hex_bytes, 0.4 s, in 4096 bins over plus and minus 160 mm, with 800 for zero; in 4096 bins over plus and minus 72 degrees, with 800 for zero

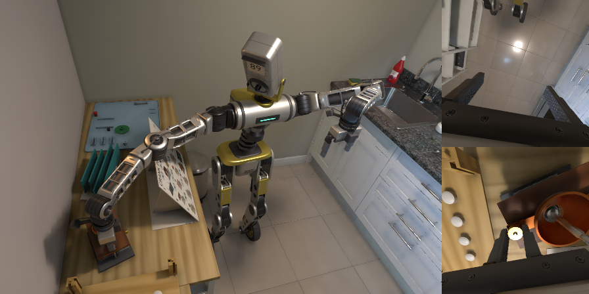R -307 924 513, 0 100 0, -39 0 92, 25. L 517 703 827, 0 100 0, 93 0 37, 110. Base. Camera 1047, 5 66 75, 100 -8 0

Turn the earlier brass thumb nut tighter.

8028028037FF803C79DCE800800800800800800000800800800
